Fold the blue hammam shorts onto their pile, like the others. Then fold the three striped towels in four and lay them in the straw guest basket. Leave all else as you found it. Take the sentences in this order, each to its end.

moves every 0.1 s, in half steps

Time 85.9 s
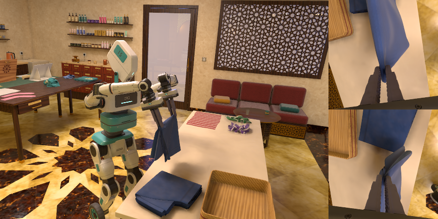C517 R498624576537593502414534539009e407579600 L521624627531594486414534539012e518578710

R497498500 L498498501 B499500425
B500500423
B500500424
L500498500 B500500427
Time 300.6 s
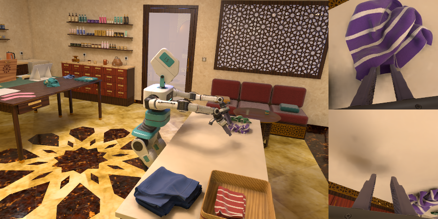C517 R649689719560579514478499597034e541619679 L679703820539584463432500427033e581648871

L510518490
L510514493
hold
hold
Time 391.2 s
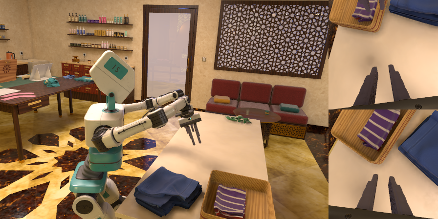C517 R557647578536591482407534486026e498590524 L551647620537588470407534486027e477621687

L500500497 B495500526
R500500497 B498500511
R502500496500502500500 L502500496 B500500506
B500500511
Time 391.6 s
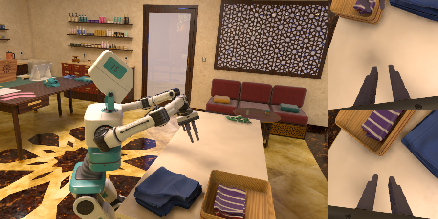C517 R556647585537591484408534482026e500590528 L548647627538588472408534481027e471621690

R500500500500500500500 L500500500 B500500522
L500500503 B500500532
R500500503 L500500503 B500500541
B500500549
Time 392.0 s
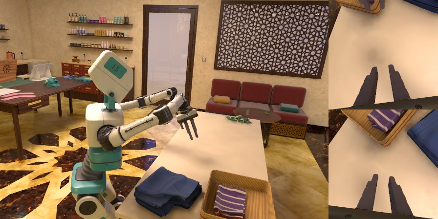C517 R556647598538591487410534474026e504590537 L544647640540588476410534473027e461621695

L498500501 B500500556
R498500501 B500500563
R498500501 B500500569
L498500501 B500500574
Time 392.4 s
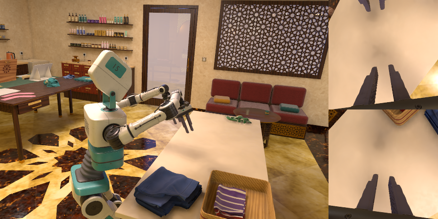C517 R550647627540591494416534457026e512590556 L531647665544588484417534457027e439621703

B500500577
B500500579
R501500502 L500500500 B500500580
B500500580
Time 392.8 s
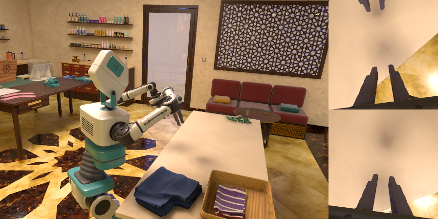C517 R536647660540591504429534438026e515590582 L508647692547588495429534438027e410621708

B500500579
B500500577
B500500573
B500500568
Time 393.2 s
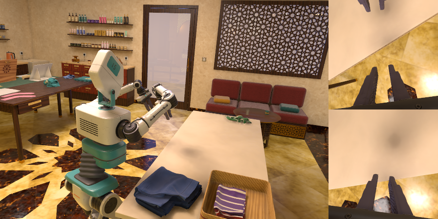C517 R518647685539591512443534425026e513590608 L484647711547588505444534425027e381621705

B500500563
B500500556
R500500497 L502500499 B500500549
B500500540
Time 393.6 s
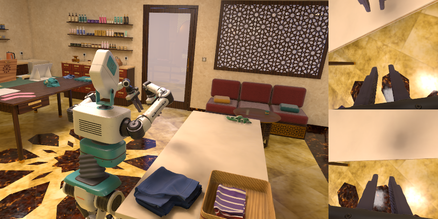C517 R495647705536591520460534415026e507590626 L457647724545588514460534415027e361621699

B500500532
B500500522
R502500499 L502500499 B500500513
R504500499 L504500499
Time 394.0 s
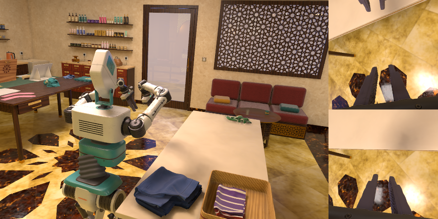C517 R486647711534591522466534412026e504590633 L447647727544588517466534412027e353621695

hold
hold
hold
hold
hold
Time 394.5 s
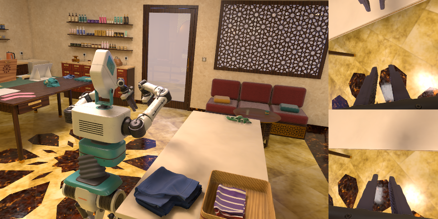C517 R487647711534591522466534412026e505590633 L447647727544588517466534412027e353621695

B503500500
B507500500
B512500501
B517500501
